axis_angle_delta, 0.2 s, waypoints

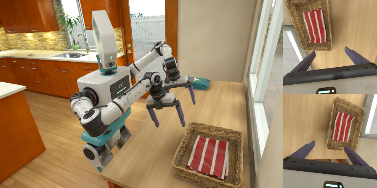R 497 -116 1050, 25 15 -96, 97 1 26, 128. L 497 115 1051, 26 11 -96, -97 -2 -26, 128. Base. Camera 736 -801 1558, -45 79 -42, 89 46 -8

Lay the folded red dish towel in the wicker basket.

right position: -0.1 0.0 0.1; rotation: -0.08 0.93 0.36 0.1
left position: -0.2 -0.1 0.1; rotation: -0.17 0.97 0.18 0.1
base: 0.0 0.0 0.0
